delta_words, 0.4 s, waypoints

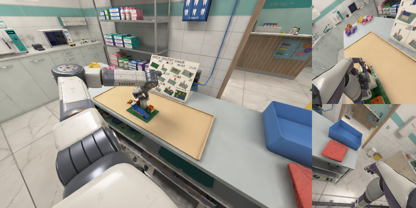R 537 210 -279, 0 100 0, 78 0 62, 96, tips 15 -12 123, 21 106 124, 4 106 125, -13 107 122, -28 104 102. L -88 426 581, 7 99 11, 82 0 -58, 15, tips 18 -25 107, 29 -66 108, 6 -45 62, -10 -43 56, -22 -42 51. Base. Head 52 39. Camera 517, 0 63 78, 100 0 0

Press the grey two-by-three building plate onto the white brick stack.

R away 2 tipaway 0 L down 12 away 1 close 15t502478491i493520487m500500500r500501500l500500500 B500500500
